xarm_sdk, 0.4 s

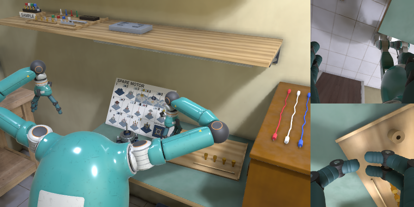R 397 -305 960, 2 -1 -100, 84 -54 2, 7, tips 0 -12 129, 12 11 130, -12 12 130. L 320 341 1095, 0 0 -100, 0 -100 0, 126, tips 0 75 145, 12 -74 147, -12 -74 147. Camera -834 -500 1815, 86 20 -46, 22 -98 0
right.set_servo_cartesian([397.4, -304.9, 960.0, 179.0, -0.2, 57.5])
right.set_gripper_position(47)
right.move_thumb(0.0, -12.4, 128.7)
right.move_index(11.5, 11.3, 130.1)
right.move_middle(-11.5, 11.9, 130.0)
left.set_servo_cartesian([319.7, 341.3, 1094.6, 179.9, 0.0, 0.0])
left.set_gripper_position(850)
left.move_thumb(0.0, 75.1, 145.4)
left.move_index(11.5, -74.0, 146.6)
left.move_middle(-11.5, -74.0, 146.6)

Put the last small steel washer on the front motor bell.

right.set_servo_cartesian([375.7, -415.6, 943.1, 178.5, 0.3, 34.6])
right.set_gripper_position(54)
right.move_thumb(0.0, -12.7, 129.6)
right.move_index(11.5, 11.6, 130.9)
right.move_middle(-11.5, 12.1, 130.8)
left.set_servo_cartesian([319.7, 341.5, 1094.7, 180.0, 0.0, 0.0])
